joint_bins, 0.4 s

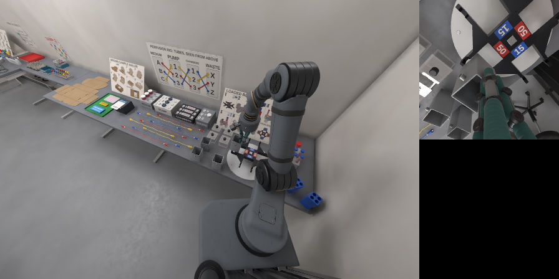R joints 25 -28 21 124 -10 41 20, 497 -51 973, 0 0 -100, -47 -88 0, 8. Torso joints 806. Base. Camera 15 165 1632, 61 -3 -79, -5 -100 0

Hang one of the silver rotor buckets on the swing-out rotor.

129 127 160 139 143 77 139 0 128 128 128 128
